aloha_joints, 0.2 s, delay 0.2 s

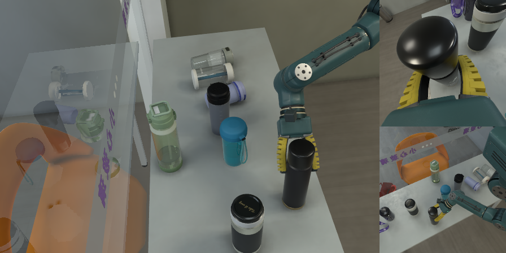R joints -26 -48 45 84 52 -63 100, 190 231 891, 3 79 -61, 100 -4 0, 60. Torso joints 466. Camera 423 845 1705, 3 -70 -71, -99 5 -9
[-0.447, -0.837, 0.786, 1.462, 0.911, -1.093, 1.748, 0.65, 0.466]

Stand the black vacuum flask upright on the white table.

[-0.447, -0.837, 0.786, 1.461, 0.911, -1.093, 1.748, 0.99, 0.466]
